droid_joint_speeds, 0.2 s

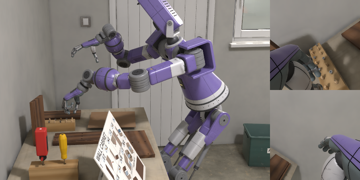R joints 74 54 -11 126 41 -105 42, 516 -322 323, 24 -7 -97, 93 -26 25, 96, tips 15 -27 114, 21 120 115, 4 121 116, -13 122 112. L joints 105 9 -84 66 47 -60 50, 661 -55 107, 3 -1 -100, -97 26 -3, 14, tips 15 -32 124, 24 -62 126, 6 -62 125, -10 -40 66. Torso joints 391. Base. Camera 993 1793 791, -34 -90 -29, -94 35 -1

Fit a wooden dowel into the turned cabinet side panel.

[0.00, 0.00, 0.00, 0.00, 0.00, 0.00, 0.00, 0.00, 0.000, 0.000, 0.000, 0.000, 0.000, 0.000, 0.000, 0.000, 0.000, 0.000, 0.000, 0.000, -0.10, -0.02, -0.02, -0.07, -0.08, 0.10, 0.01, 0.85, 0.000, 0.000, 0.000, 0.000, 0.000, 0.000, 0.000, 0.000, 0.000, 0.000, 0.000, 0.000, 0.001, 0.000, 0.000, 0.00]
